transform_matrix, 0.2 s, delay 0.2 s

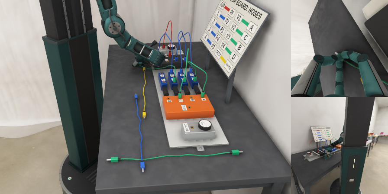R 37 292 18, -66 28 -69, 64 -28 -72, 3, tips 0 -1 145, 12 7 151, -12 7 151. Base. Camera 900 -722 647, -52 66 -54, 78 62 0
matrix: 0.396 0.636 -0.662 0.037 0.918 -0.279 0.282 0.292 -0.006 -0.720 -0.694 0.018; gripper: 0.003; thumb: 0.000 -0.001 0.145; index: 0.012 0.007 0.151; middle: -0.012 0.007 0.151
base: 0.000 0.000 0.000

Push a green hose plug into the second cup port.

matrix: 0.397 0.638 -0.660 0.037 0.918 -0.281 0.280 0.292 -0.007 -0.717 -0.697 0.022; gripper: 0.012; thumb: 0.000 -0.007 0.147; index: 0.016 0.009 0.151; middle: -0.016 0.009 0.151
